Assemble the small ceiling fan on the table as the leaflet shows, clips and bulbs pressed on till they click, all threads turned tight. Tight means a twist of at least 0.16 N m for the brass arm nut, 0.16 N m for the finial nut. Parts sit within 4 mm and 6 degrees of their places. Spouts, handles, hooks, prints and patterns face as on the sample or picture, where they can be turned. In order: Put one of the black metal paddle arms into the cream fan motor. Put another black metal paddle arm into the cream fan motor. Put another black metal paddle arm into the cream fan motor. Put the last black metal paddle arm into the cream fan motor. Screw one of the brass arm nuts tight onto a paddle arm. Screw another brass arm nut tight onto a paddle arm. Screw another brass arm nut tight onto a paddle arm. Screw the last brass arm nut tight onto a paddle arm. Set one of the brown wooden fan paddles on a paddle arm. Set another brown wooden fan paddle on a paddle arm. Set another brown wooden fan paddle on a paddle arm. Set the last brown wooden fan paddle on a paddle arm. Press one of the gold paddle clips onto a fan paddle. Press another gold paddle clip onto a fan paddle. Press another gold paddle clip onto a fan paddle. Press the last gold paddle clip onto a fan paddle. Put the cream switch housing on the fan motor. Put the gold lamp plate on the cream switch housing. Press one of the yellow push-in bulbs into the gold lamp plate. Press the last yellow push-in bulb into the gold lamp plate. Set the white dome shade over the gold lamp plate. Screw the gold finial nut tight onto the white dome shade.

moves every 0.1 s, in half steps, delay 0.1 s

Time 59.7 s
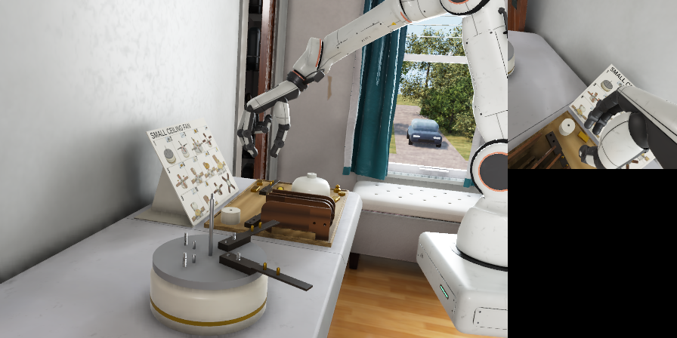C513 R507554559500600498400500498032t522540677i534593678m509593678r486557593l469555585e604456489

R507544622504526500500
R509548621504526500500
R508552619504526500500
R506560614504524500500
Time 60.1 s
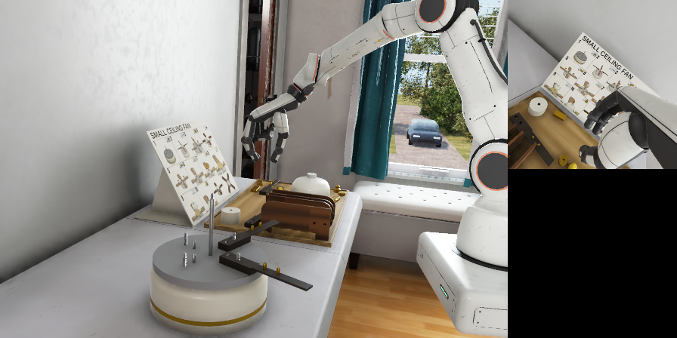C513 R509563585500600498401500517032t522540677i534593678m509593678r486557593l469555585e598464503

R507570609504524500500
R507572588504520500500
R505568561505514502500
R503554535
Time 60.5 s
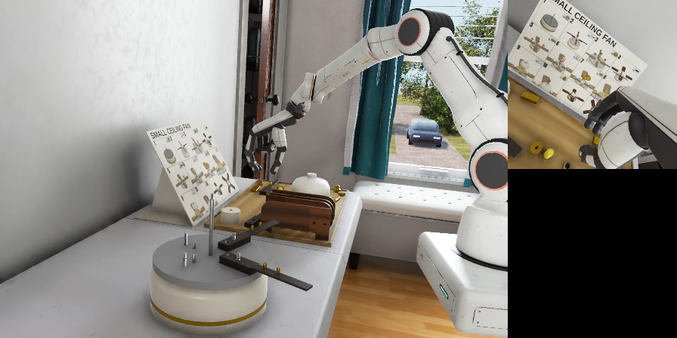C513 R510578606500600498405501532032t522540677i534593678m509593678r486557593l469555585e593475517

R501536514503504501500
R501516502503502501500
hold
R501498497
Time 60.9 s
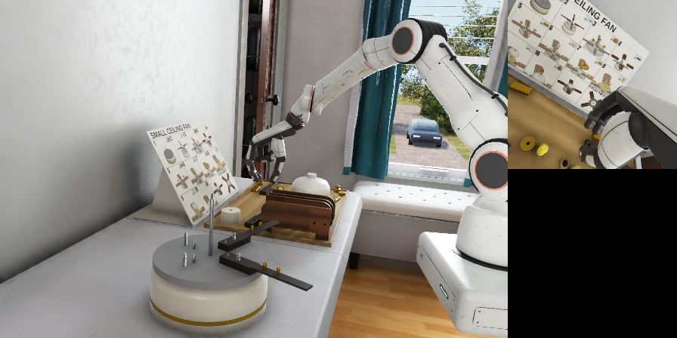C513 R510585610500600499406500534032t522540677i534593678m509593678r486557593l469555585e591480522

hold
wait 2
R501498497
R500498496
hold
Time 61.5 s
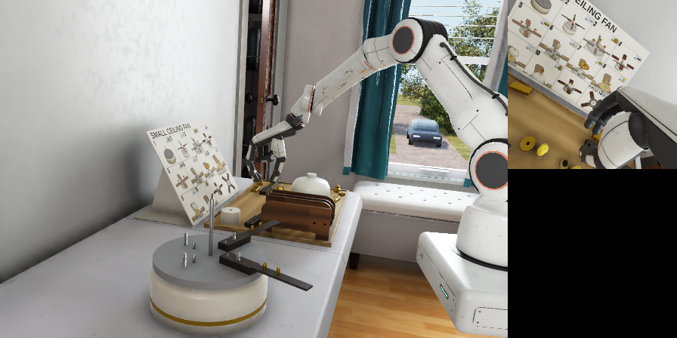C513 R510585610500600500406500534032t522540677i534593678m509593678r486557593l469555585e591479521

hold
hold
R493512505500498500500
R488528509
R490546508
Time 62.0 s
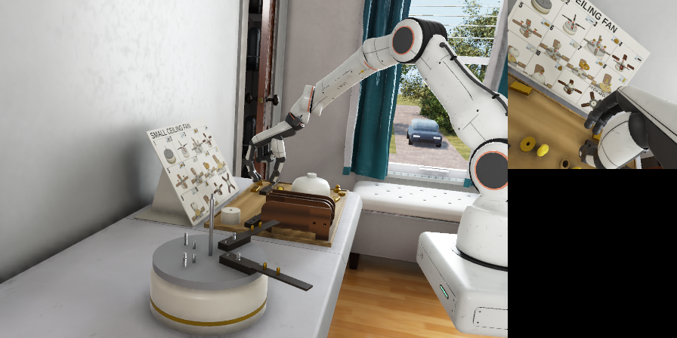C513 R510586610499600500406499534032t522540677i534593678m509593678r486557593l469555584e591480522

R494546507
R500536504
R503520507
R509506518
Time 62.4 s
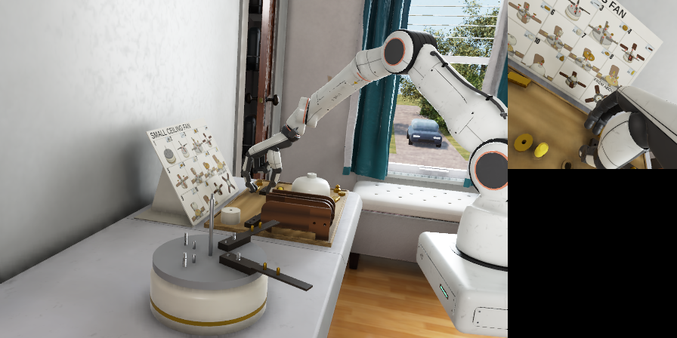C513 R508596612500600499406500533032t522540677i534593678m509593678r486557593l469555585e588486526

R512500525
R511498528
R511496528500500500500
R511498528
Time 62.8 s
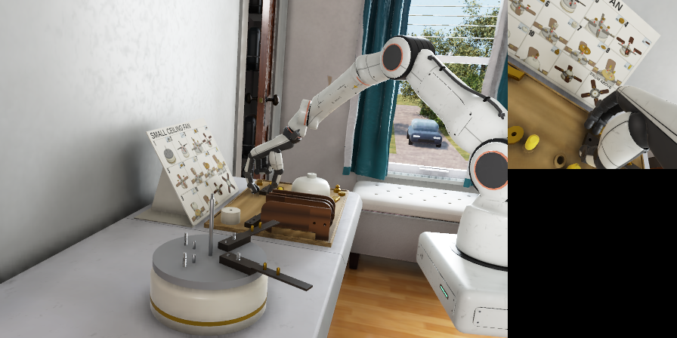C513 R510597617500600500406500533032t522540677i534593678m509593678r486557593l469555585e589489529

R511498528
R511498528
R512498525
R510502520
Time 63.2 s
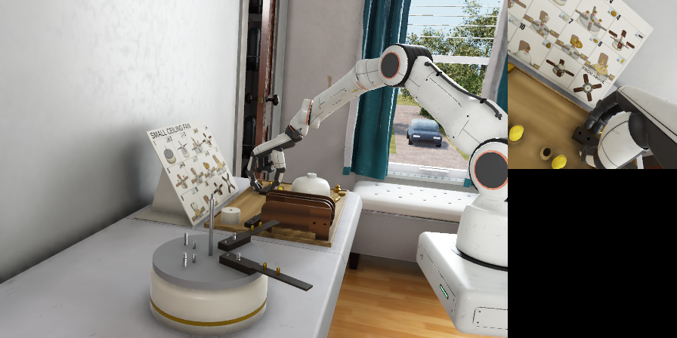C513 R512597623500600500406500533032t522540677i534593678m509593678r486557593l469555585e589494532

R505504513m500501500
R502504506
hold
Rt497501499
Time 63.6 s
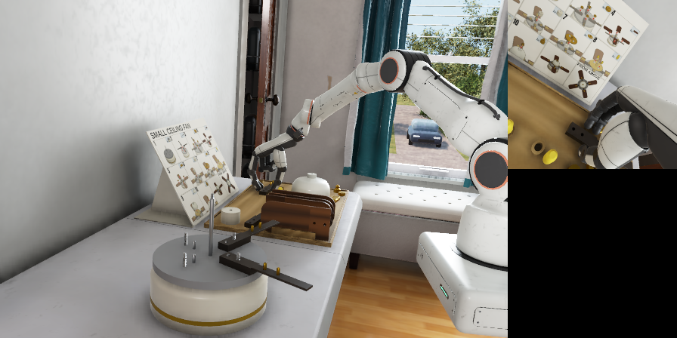C513 R513597626500600499406500533033t524539677i534593678m509593678r486557593l469555585e589497534

hold
Rt497504500i500497500m500498501
Rt498504500i500495500m500496500
Rm500495500
R501504497t498506500i500495500m500494500
Ri500496500m500495500
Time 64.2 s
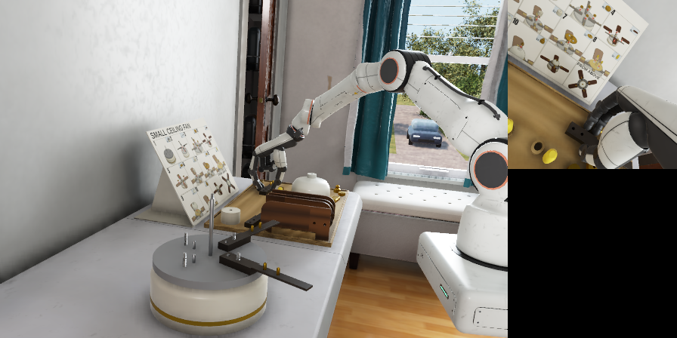C513 R513597627500600499406500533027t523541677i534589678m509590678r486557593l469555585e589497534

Rt498506500
Rt499505498m500499499
Rt499510497i499497499m500497498r500500497l501501498
Rt499516495i499495498m499494497r500500496l501501496
